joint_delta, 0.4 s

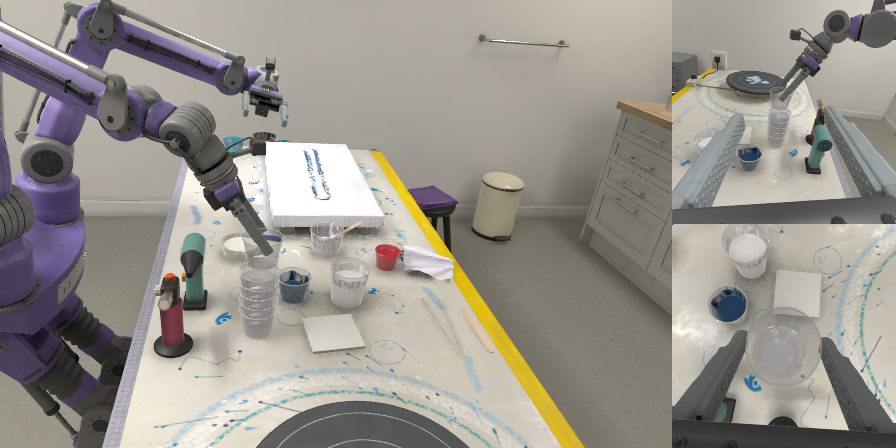R joints 22 -6 101 21 55 146, 454 -304 215, 52 5 -85, 10 -100 0, 72. L joints 13 18 103 83 104 94, 470 58 340, -3 -99 -12, -97 0 24, 80. Torso joints 276. Camera 413 -1167 682, 18 88 -45, 98 -16 9

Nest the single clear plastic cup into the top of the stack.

R500492500500502500498
